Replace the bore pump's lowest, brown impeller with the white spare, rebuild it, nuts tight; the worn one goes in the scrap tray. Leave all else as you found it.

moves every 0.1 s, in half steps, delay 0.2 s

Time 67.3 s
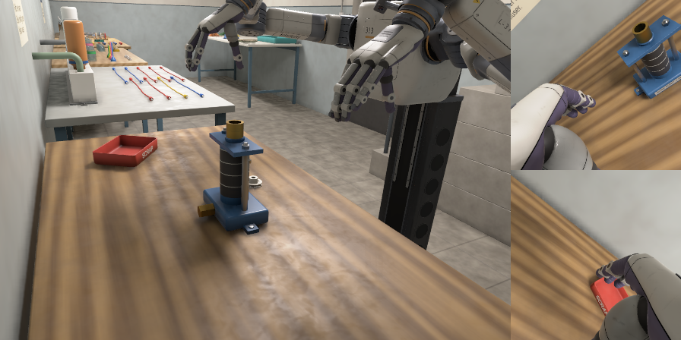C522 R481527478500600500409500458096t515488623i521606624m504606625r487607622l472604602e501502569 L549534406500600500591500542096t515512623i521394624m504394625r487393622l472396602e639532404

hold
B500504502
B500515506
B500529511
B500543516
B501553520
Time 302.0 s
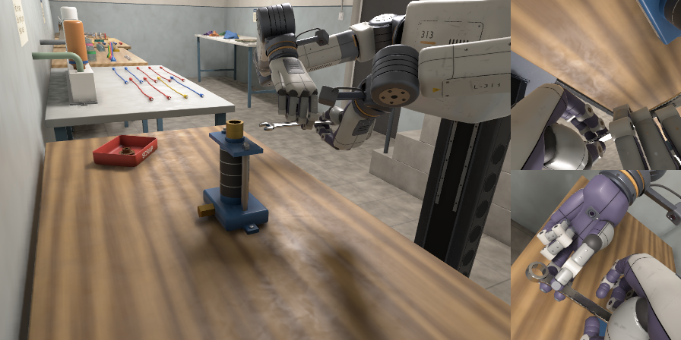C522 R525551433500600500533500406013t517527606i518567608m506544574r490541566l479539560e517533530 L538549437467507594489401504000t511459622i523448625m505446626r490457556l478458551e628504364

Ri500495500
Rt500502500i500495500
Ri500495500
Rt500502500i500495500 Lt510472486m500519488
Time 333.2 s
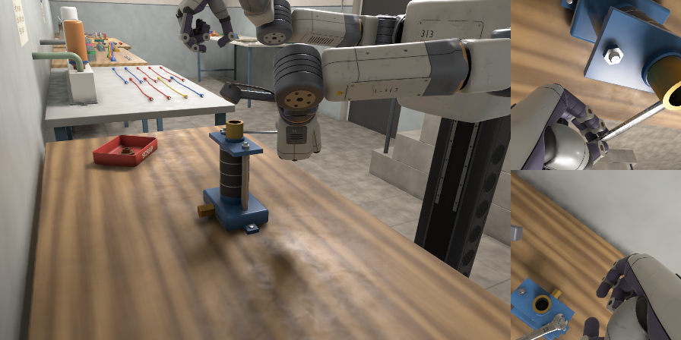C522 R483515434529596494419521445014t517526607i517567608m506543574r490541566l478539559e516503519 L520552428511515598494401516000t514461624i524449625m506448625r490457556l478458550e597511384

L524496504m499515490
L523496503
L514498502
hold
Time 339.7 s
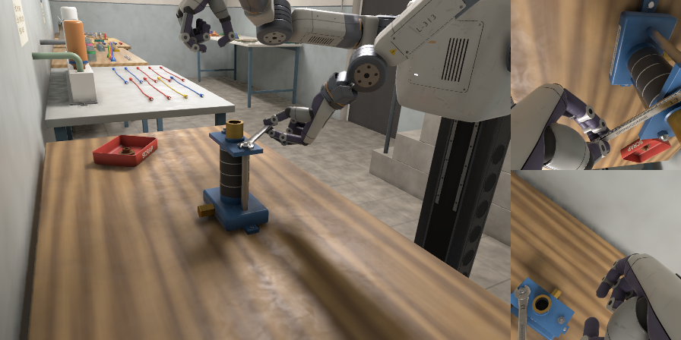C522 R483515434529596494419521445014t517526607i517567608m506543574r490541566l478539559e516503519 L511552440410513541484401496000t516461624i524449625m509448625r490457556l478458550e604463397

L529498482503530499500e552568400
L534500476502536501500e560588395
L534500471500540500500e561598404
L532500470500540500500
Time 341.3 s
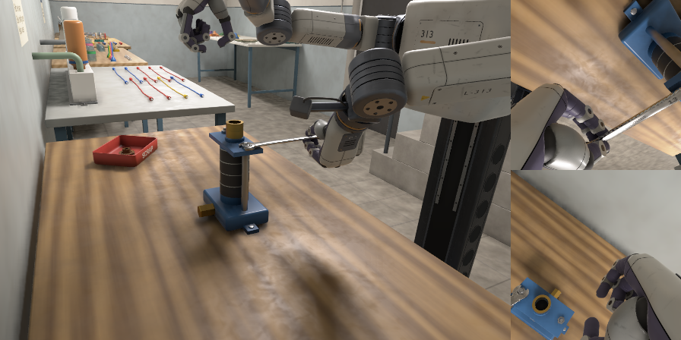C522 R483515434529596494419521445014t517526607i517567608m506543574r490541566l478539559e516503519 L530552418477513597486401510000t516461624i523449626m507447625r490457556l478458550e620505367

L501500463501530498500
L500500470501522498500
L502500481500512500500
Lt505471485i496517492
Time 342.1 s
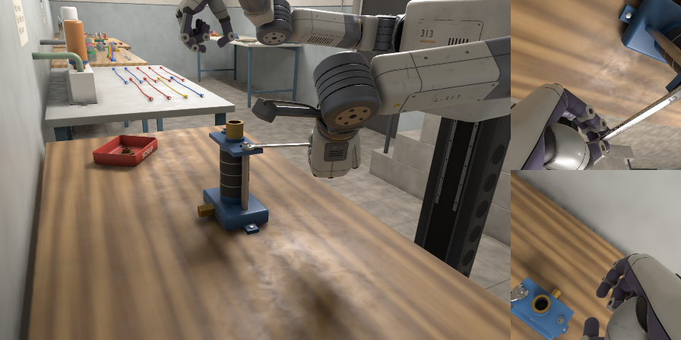C522 R483515434529596494419521445014t517526607i517567608m506543574r490541566l478539559e516503519 L531552409506513599490401513000t516461624i526449625m508447625r490457556l478458550e608508374

L500500500500498500500
hold
hold
L502498505500494500500
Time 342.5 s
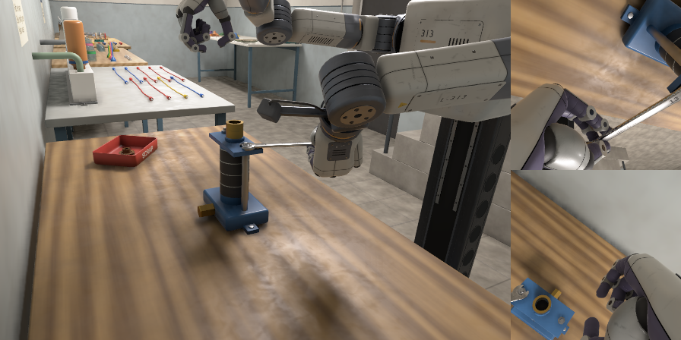C522 R483515434529596494419521445014t517526607i517567608m506543574r490541566l478539559e516503519 L531552410503513599489401513000t517461624i528449626m508448625r490457556l478458550e610508373

L502498510500490500500
hold
L502500505
L507500503
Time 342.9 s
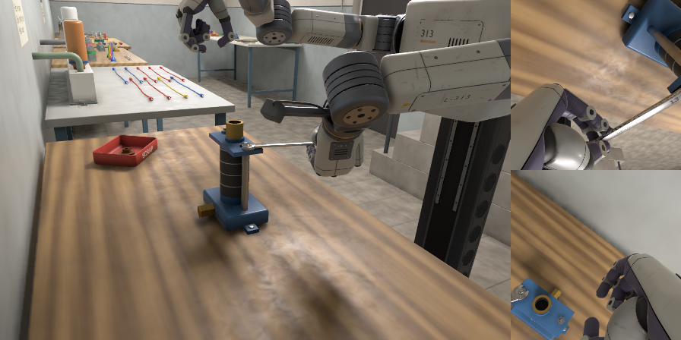C522 R483515434529596494419521445014t517526607i517567608m506543574r490541566l478539559e516503519 L532552411500513599489401513000t517461624i528449626m508448625r490457556l478458550e612508372

L515500506
L521498507
L521498507i492515493m497513493
L514498504
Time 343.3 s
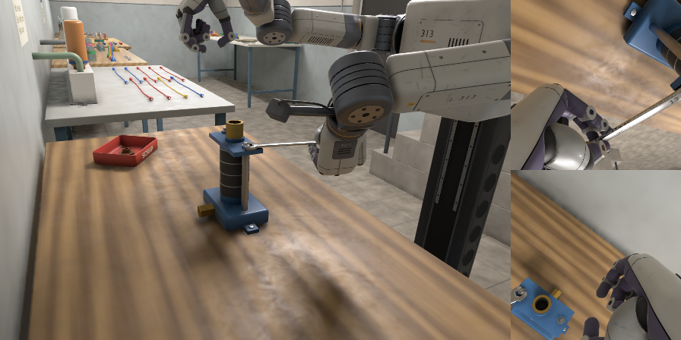C522 R483515434529596494419521445014t517526607i517567608m506543574r490541566l478539559e516503519 L533552412498513599488401512000t517461624i528449626m508448625r490457556l478458550e614507371

L505500504500498500500
L501498513500490500500
L499498528500478500500
L498498540500468500500
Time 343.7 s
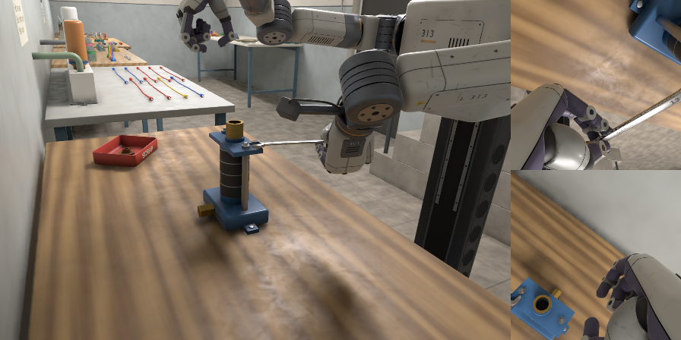C522 R483515434529596494419521445014t517526607i517567608m506543574r490541566l478539559e516503519 L536551413498513599488401512000t517461624i528449626m509448625r490457556l478458550e617507369

L494498550500460500500
L490498552500458500500
L488500554499458502500t505470485i491516492m496514492
L483500549500458500500
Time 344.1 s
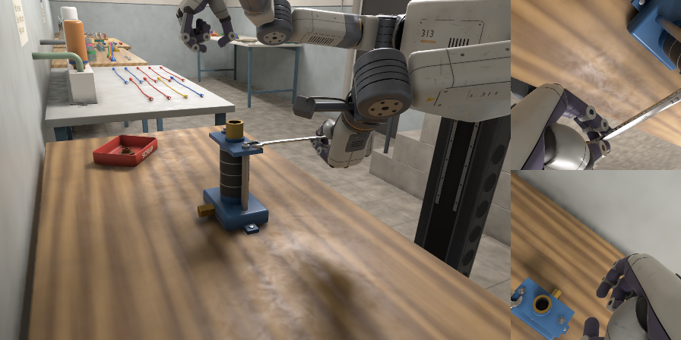C522 R483515434529596494419521445014t517526607i517567608m506543574r490541566l478539559e516503519 L534551420479513597486401510000t517461624i528449626m509448625r490457556l478458550e623506366

L479500550500458500500
L475500548500456500500
L471500546500456500500e480448515
L468500543500458500500e463430530
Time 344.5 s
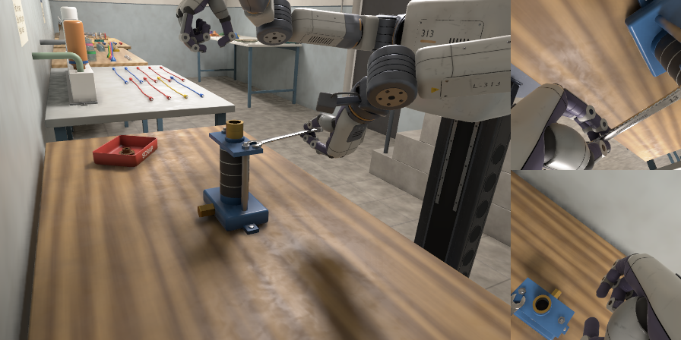C522 R483515434529596494419521445014t517526607i517567608m506543574r490541566l478539559e516503519 L530551430452513587484401506000t517461624i527449626m509448625r490457556l478458550e626502365

L465500541500458500500e453414543
L463498541500458500500e441392566
L462498538500460500500e429368600
L467498527500466500500
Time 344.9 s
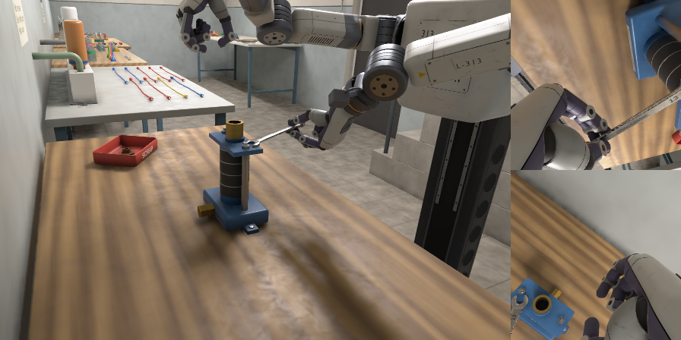C522 R483515434529596494419521445014t517526607i517567608m506543574r490541566l478539559e516503519 L523552438429513569483401501000t517461624i527449626m509448625r490457556l478458550e620490370

L473498517498472499500
L484500506500484500500
hold
L499500497500498500500
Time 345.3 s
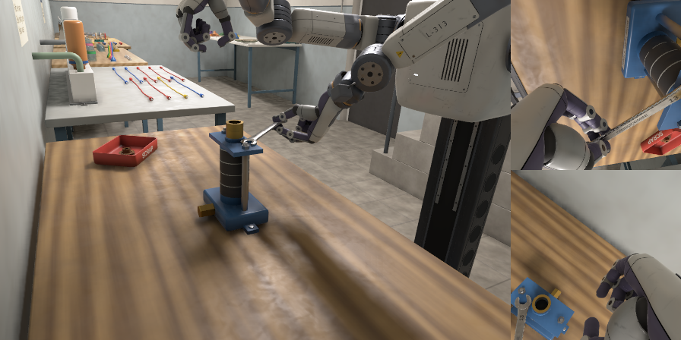C522 R483515435529596494419521445014t517526607i517567608m506543574r490541566l478539559e516503519 L516551443415513551483401497000t517461624i527449626m509448625r490457556l478458550e608468389

hold
hold
hold
hold
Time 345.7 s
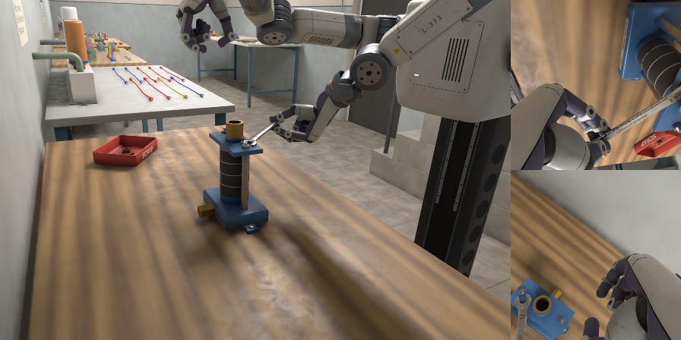C522 R483515434529596494419521445014t517526607i517567608m506543574r490541566l478539559e516503519 L515551443413513548483401496000t517461624i527449626m509448625r490457556l478458550e606465392

L500506500
L501510503
hold
hold
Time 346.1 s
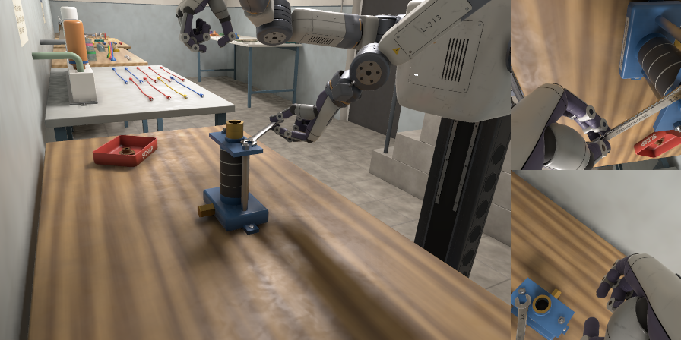C522 R483515434529596494419521445014t517526607i517567608m506543574r490541566l478539559e516503519 L515552443413513548483401497000t517461624i527449626m509448625r490457556l478458550e606465392

L499500497
L499498493
L498498490
L497498492
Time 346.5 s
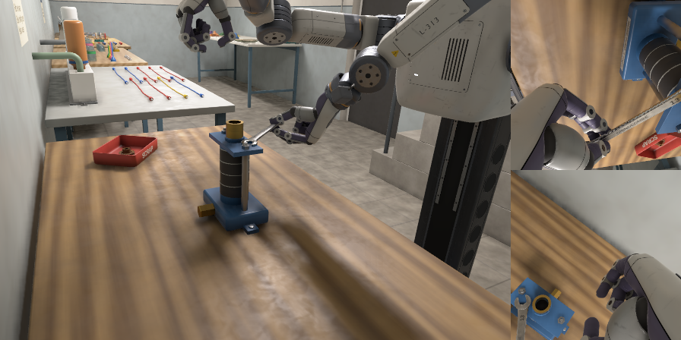C522 R483515434529596494419521445014t517526607i517567608m506543574r490541566l478539559e516503519 L515553444413513548483401497000t517461624i526449625m509448625r490457556l478458550e605466393

L496500494
hold
L497500497502502501500
L497500497
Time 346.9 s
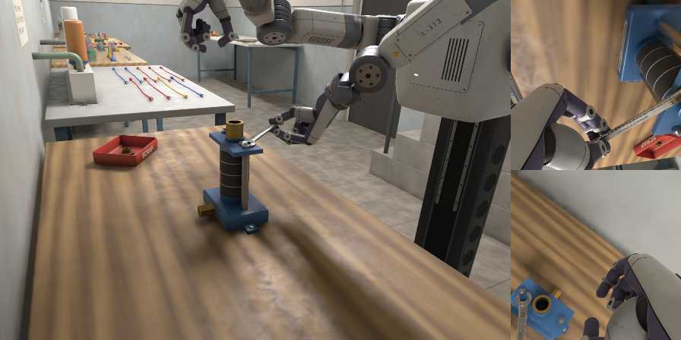C522 R483515434529596494419521445014t517526607i517567608m506543574r490541566l478539559e516503519 L514552442413513548483401497000t517461624i526449625m509448625r490457556l478458550e606467391

L499500493
L501500492
L501500492
L502500490500502500500
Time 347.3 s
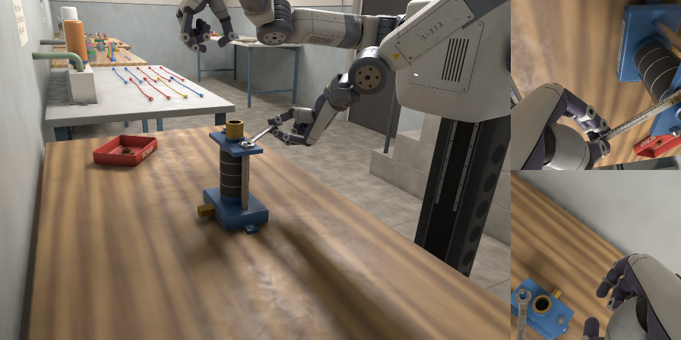C522 R483515434529596494419521445014t517526607i517567608m506543574r490541566l478539559e516503519 L514552441414512549484401496000t517461624i526449625m509448625r490457556l478458550e607469389

L500500489e506504492
L500500489500502500500e505504493
Le503502497
hold
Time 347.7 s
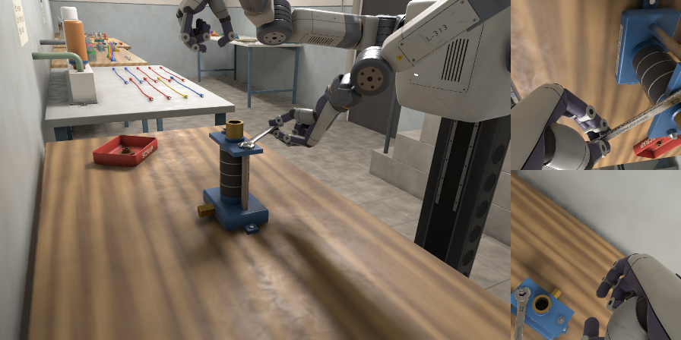C522 R483515434529596494419521445014t517526607i517567608m506543574r490541566l478539559e516503519 L514552439414512550484401496000t517461624i526449625m509448625r490457556l478458550e608470387

hold
hold
L509498493500510500500t508462478i491520489m496518489
L518498488500520500500t508460476i491522488m496519488
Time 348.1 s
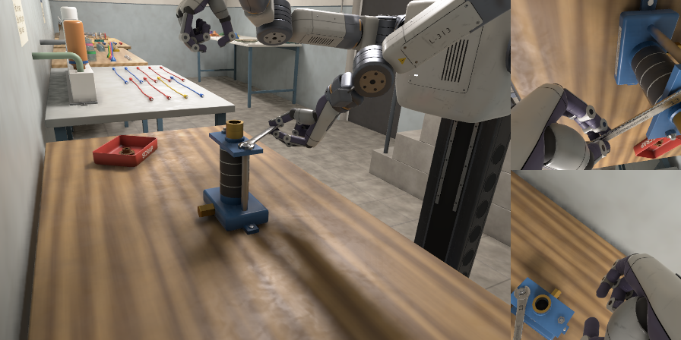C522 R483515434529596494419521445014t517526607i517567608m506543574r490541566l478539559e516503519 L514552439414512550484401497000t517461624i526449625m509448625r490457556l478458550e609470386

L527500479500530500500t508460475
L533502473500536500500i492523487m498518489
L538500466500540500500
L537500464500542500500
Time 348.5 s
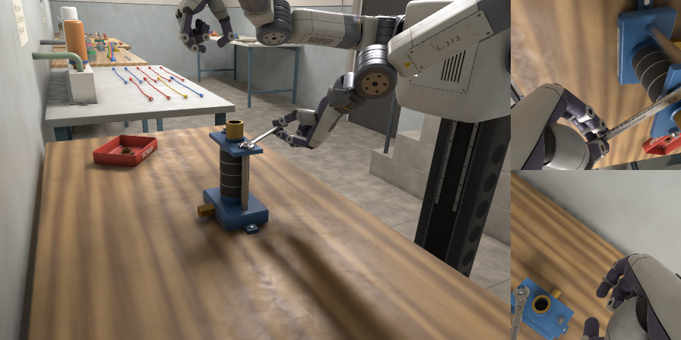C522 R483515434529596494419521445014t517526607i517567608m506543574r490541566l478539559e516503519 L516552437420512559484401498000t515461623i524449625m506447625r490457556l478458550e613478378

L533500460500542500500
L529502458500540500500
L528500455500540500500
L524500454500540500500
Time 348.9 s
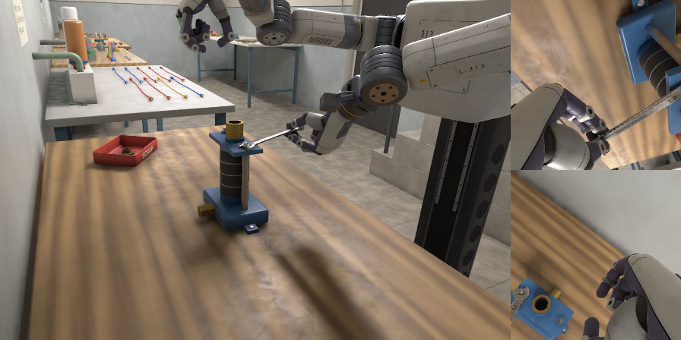C522 R483515434529596494419521445014t517526607i517567608m506543574r490541566l478539559e516503519 L523552431439513578484401503000t516461623i524449626m507447625r490457556l478458550e622494368

L521500452500542500500m497519488
L519502451500542500500e486542503
L515502450500540500500
L513502449500538500500
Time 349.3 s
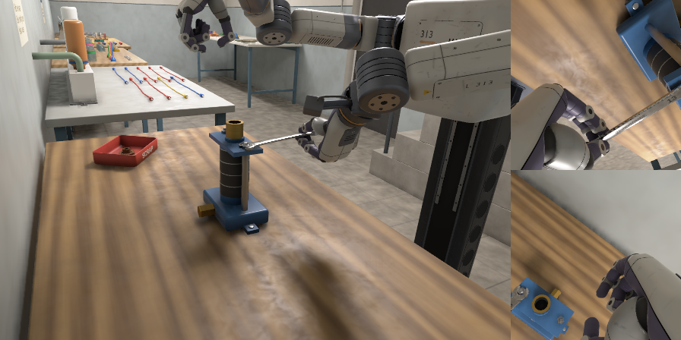C522 R483515434529596494419521445014t517526607i517567608m506543574r490541566l478539559e516503519 L528552424463513592485401508000t516461623i524449626m507447625r490457556l478458550e622501367

L509500454500532500500
L507500464500524500500
L507500475
L505502483500506500500t508461476
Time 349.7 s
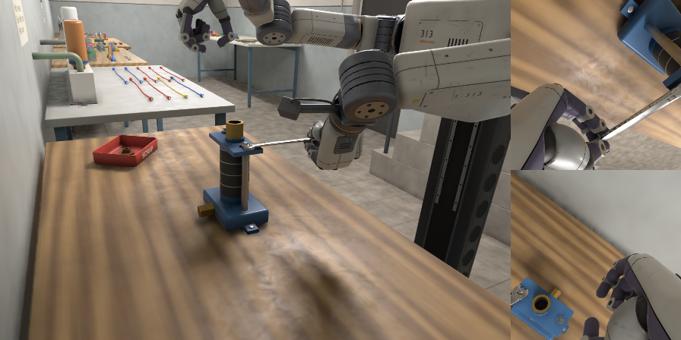C522 R483515435529596494419521445014t517526607i517567608m506543574r490541566l478539559e516503519 L530552417486513598488401511000t516461623i524449626m507447625r490457556l478458550e617507369

hold
hold
L506500487
L506500485
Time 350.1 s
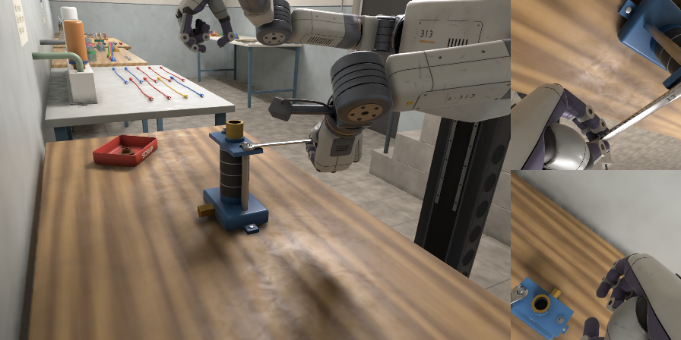C522 R483515435529596494419521445014t517526607i517567608m506543574r490541566l478539559e516503519 L531552415493512599489401512000t516461623i524449626m507447625r490457556l478458550e615507370

L505500483500504500500
L504502480500506500500
L505502478500508500500
L505502478498508499500
L504502476499508497500
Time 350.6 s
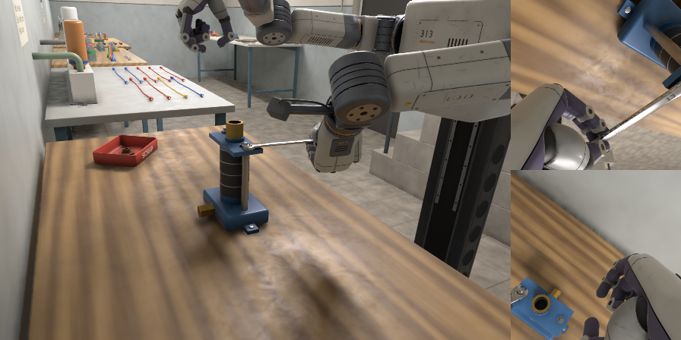C522 R483515435529596494419521445014t517526607i517567608m506543574r490541566l478539559e516503519 L531552415495512599489401512000t516461623i524449626m507447625r490457556l478458550e614508371

L503502477500508500500
L503500477500506500500t507461476
L503500477500508500500
L503502477500508500500
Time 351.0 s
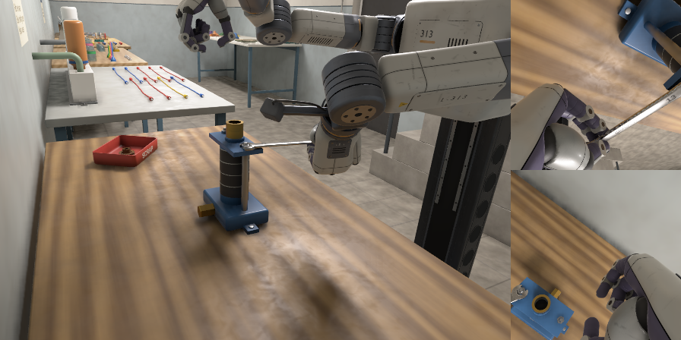C522 R483515435529596494419521445014t517526607i517567608m506543574r490541566l478539559e516503519 L531552413500512599489401512000t516461623i524449626m507447625r490457556l478458550e611508372

L503502477500508500500
L503500477498506499500
L503500477498508499500
L501500477500508500500
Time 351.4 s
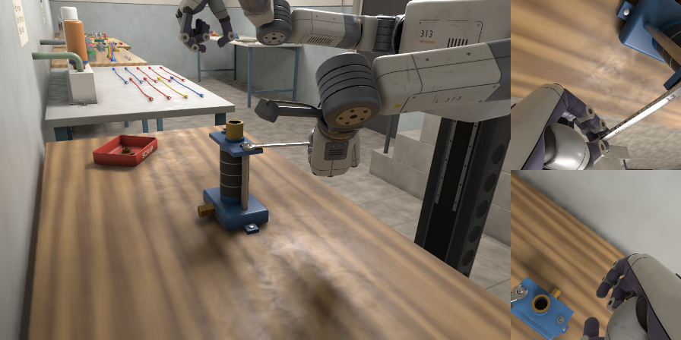C522 R483515435529596494419521445014t517526607i517567608m506543574r490541566l478539559e516503519 L531552411505512599490401513000t516461623i524449626m507447625r490457556l478458550e609509374

L501502477500508500500
L501502477500506500500
L501502477500508500500
L501500477498508499500
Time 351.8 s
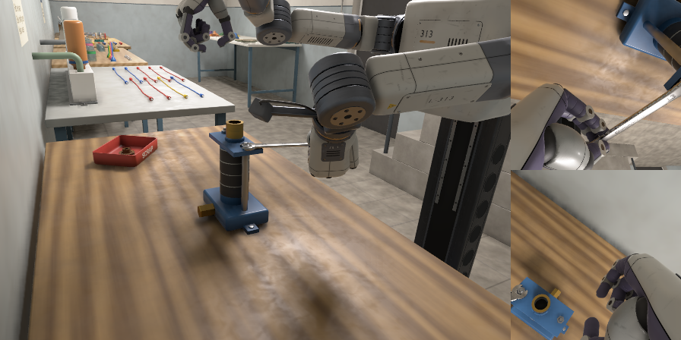C522 R483515435529596494419521445014t517526607i517567608m506543574r490541566l478539559e516503519 L531552410510512599491401513000t516461623i524449626m507447625r490457556l478458550e606509376

L501502477498508499500
L501502477498506499500
L500502474500506500500t507461477i493522488m497520487
L500502476500508500500
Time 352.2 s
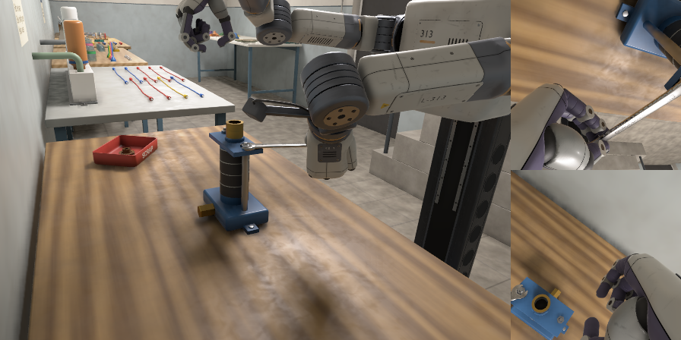C522 R483515435529596494419521445014t517526607i517567608m506543574r490541566l478539559e516503519 L531552408516513598491401514000t516461623i524449626m507447625r490457556l478458550e603510378

L500502476500508500500
L500502476500508500500
L500502476498508499500
L500502476498508499500
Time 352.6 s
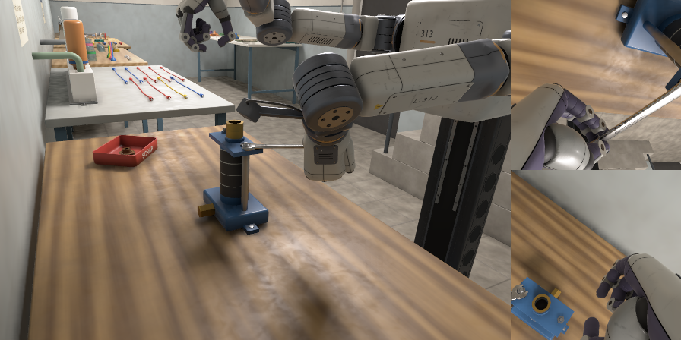C522 R483515435529596494419521445014t517526607i517567608m506543574r490541566l478539559e516503519 L531552406521512597492401514000t516461623i524449626m507447625r490457556l478458550e600511381

L500502476498506499500
L501502498500500500500
L504500502
hold
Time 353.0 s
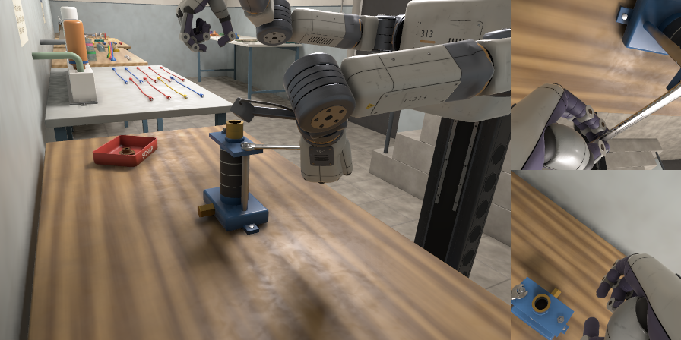C522 R483515435529596494419521445014t517526607i517567608m506543574r490541566l478539559e516503519 L531552405526512596493401515000t516461623i524449626m507447625r490457556l478458550e595512386

hold
hold
L502500494
Lt506463479i493521489m498519488
